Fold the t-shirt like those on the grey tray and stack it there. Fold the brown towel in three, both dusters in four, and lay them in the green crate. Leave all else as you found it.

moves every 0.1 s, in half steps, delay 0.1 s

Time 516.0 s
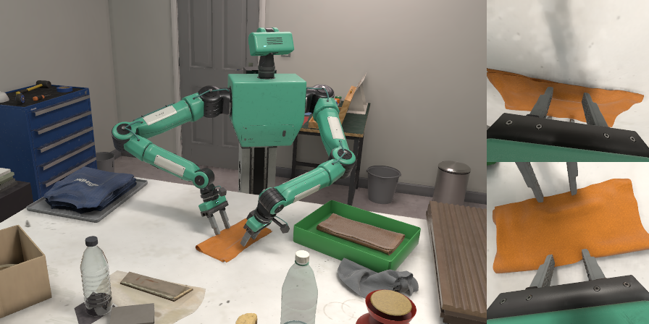C521 R485717635536589473439501421050e384639686 L508719618464589527439500421053e598655664

R501500502 L499498502
R502502501 L499502504
R504506501 L498504506
R504506501 L498506506
R504504499 L499506504
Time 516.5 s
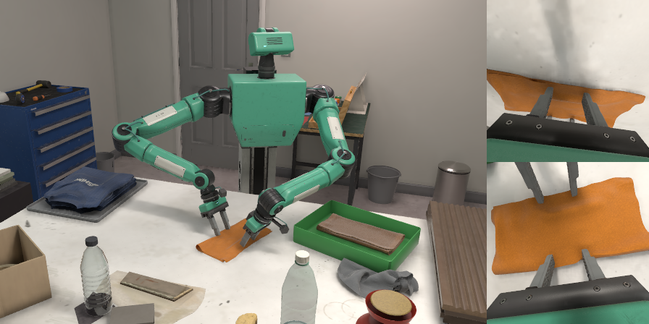C521 R485719635536589473439501421050e384640685 L507720619464589527439500421053e597656664

R504504499 L499506504
R504504499 L498506506
R504504499 L498506506500500500497
R504504499 L498508506500500500496
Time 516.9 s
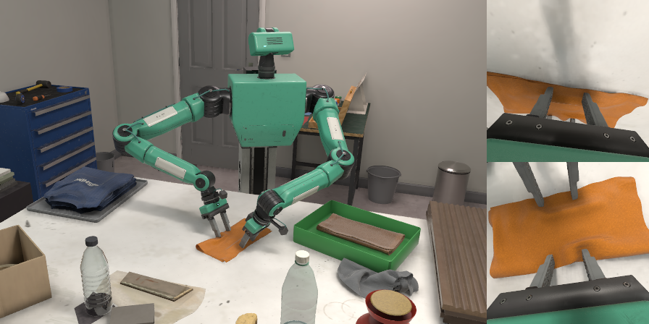C521 R486720634536589473439501421050e385640685 L506721619464589527439500421050e596656664

R504506499
R504508499500500500495 L501506502500500500497
hold
L499508502500500500497
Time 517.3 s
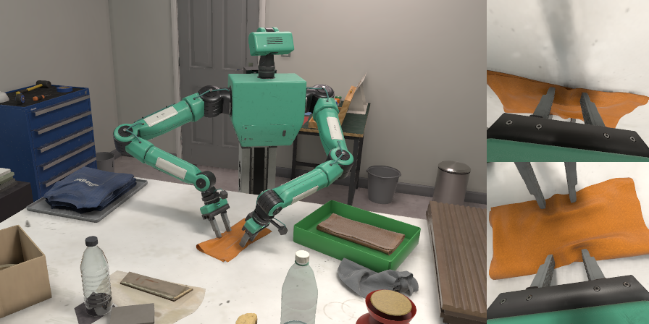C521 R486720634536589472439500421045e385641684 L506721620464589528439500421046e596656664

hold
R501506502500500500493 L502506501500500500495
R501508502
L504508501
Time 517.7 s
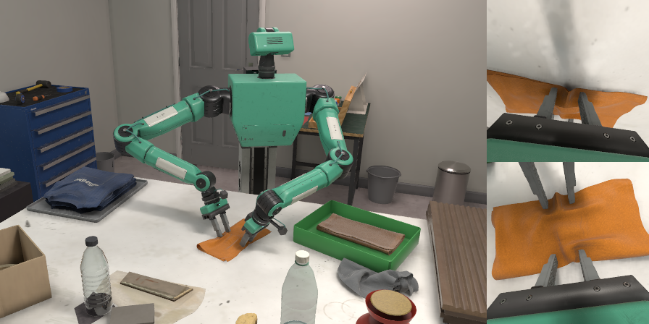C521 R486720634536589472439500421039e385641684 L506721619464589528439500421039e595656664

hold
R501508502502500501493 L503508503498500499493
hold
hold
hold
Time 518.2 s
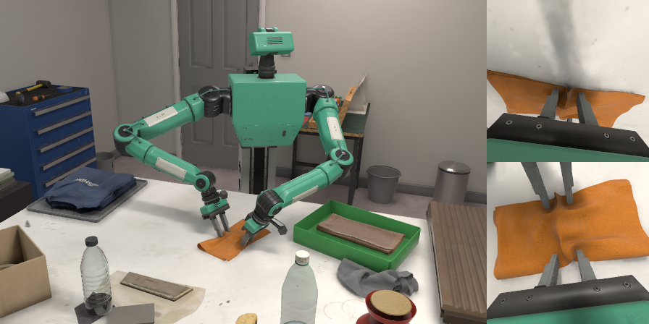C521 R486720634537589472439500421032e385641684 L506721620464589527439500421032e596656664

R502508501502500501493 L504508501500500500494
hold
hold
hold
R501508502500500500494 L502508501501500498493
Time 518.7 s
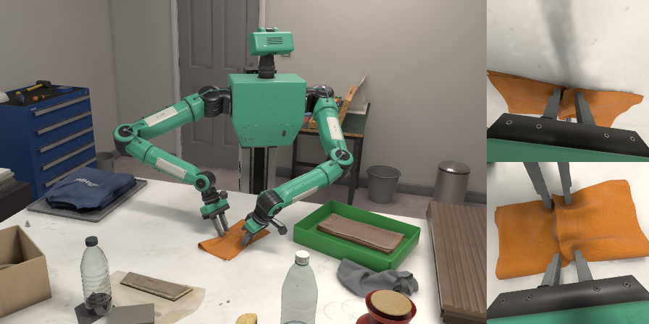C521 R486720634537589473439501421026e385641684 L506721620464589527439500421026e596656664

hold
hold
R501510502
R501510502501500502493 L503508503498500499492
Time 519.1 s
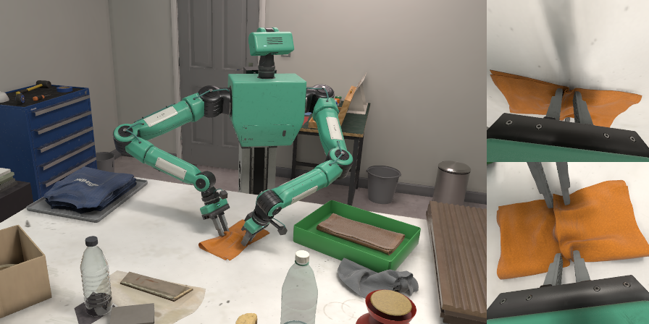C521 R486720634537589472439500421020e385641685 L506721619464589528439500421020e595656664

hold
R499508502 L504508501500500500500
hold
R500510500500500500495 L503508503500500500495
hold
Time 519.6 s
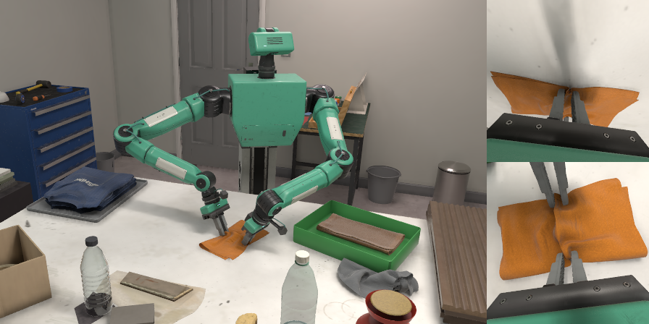C521 R486720634537589472439500421009e385641684 L506721619464589527439500421010e596656664

R499508502502500501495 L503508503501498498495
R499508502501500502495 L503508503501498498495
R501510502
hold
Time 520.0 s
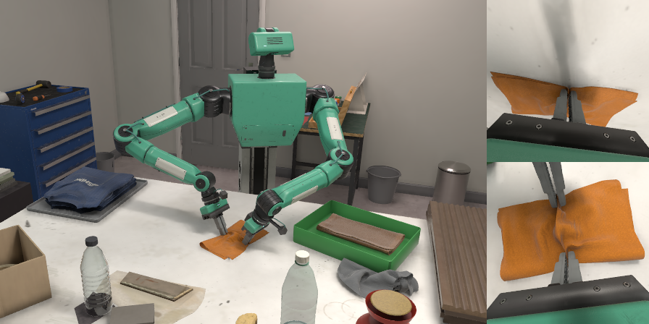C521 R486720634537589472439500421004e385641684 L506721620464589527439500420005e596656664

hold
R501508502502500501490 L504510501500500500490
hold
hold
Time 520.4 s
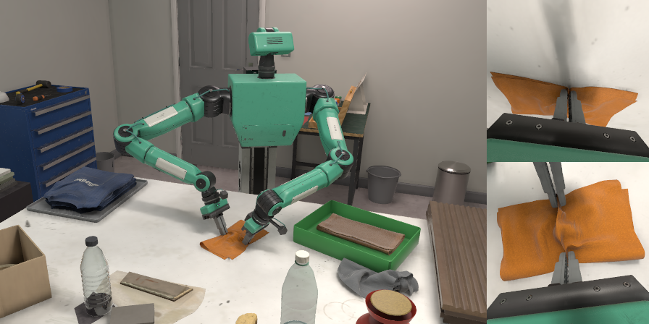C521 R486720634537589473439501421003e385641684 L506721619464589527439499420004e596656664

R501510502 L504508501
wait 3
L503510503
hold
hold
R499498504 L504496501
R499484504 L504484501
R502466501 L503466503
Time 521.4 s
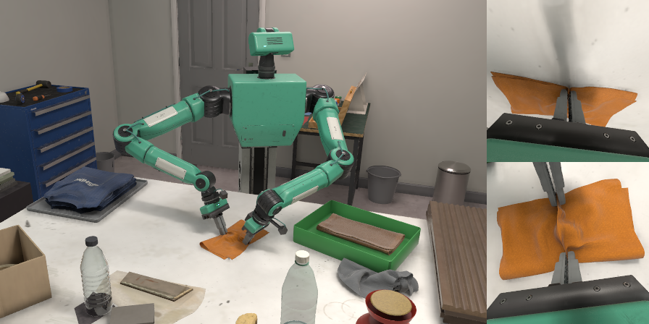C521 R486719634536589473439501421003e385640685 L506720619464589527439500420004e597656664

R503454503 L503452503
R501452504 L503450503
R499452504 L503452503
R501454502 L504454501
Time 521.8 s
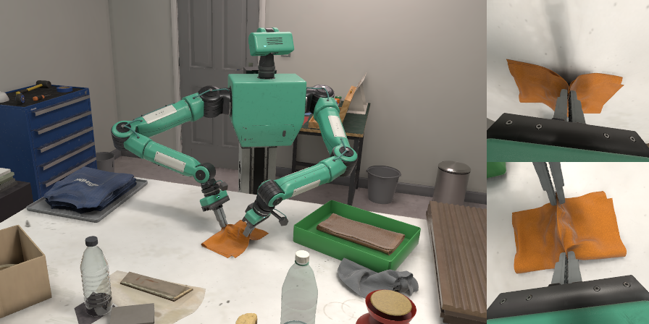C521 R486709634536589473439501421003e383636686 L506710619464589527439500420004e599651662

R501456502 L504456501
R502462501 L502462501500502500500
R501474502 L501472502
R501486502 L501484502
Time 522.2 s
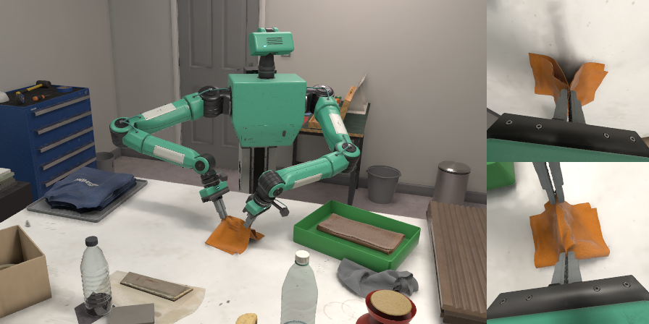C521 R486700634536589473439501421003e382634686 L507701619464589527439500421004e600647661

hold
L501498502
hold
R501498502
hold
R501492502 L501492502
R502480501 L501480502
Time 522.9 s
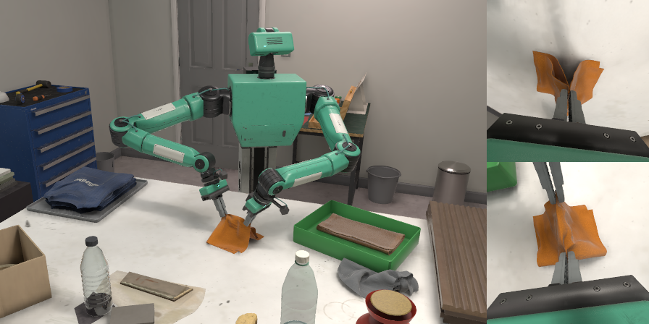C521 R486700634536589473439501421003e382633686 L507701619464589528439500421004e601647661

R502464501 L503464503
R503450503 L505450504
R505444504e497476495 L505444504
R505442504 L505442504
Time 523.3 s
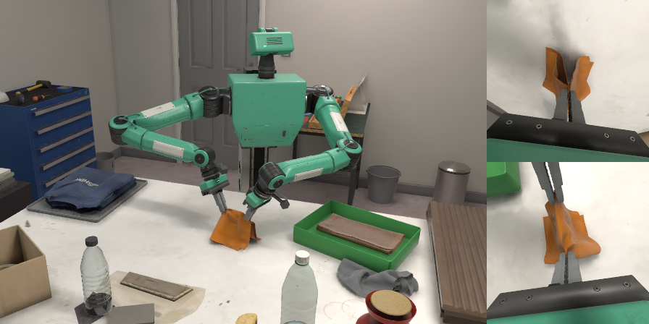C521 R486692634536589473439501421003e381629686 L507693619464589527439500421004e602642659

R507444504 L507444506
R509444505 L509444505
R515446507 L514446508
R522446511 L520446510
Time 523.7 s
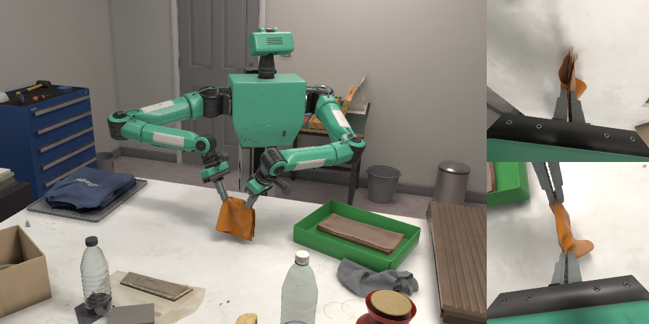C521 R487679634536589473439501421003e382626685 L508681620464589527439500421004e605637658

R528448512 L527448514
R529452513 L531454516
R529462513 L529460515
R524470511 L524470511
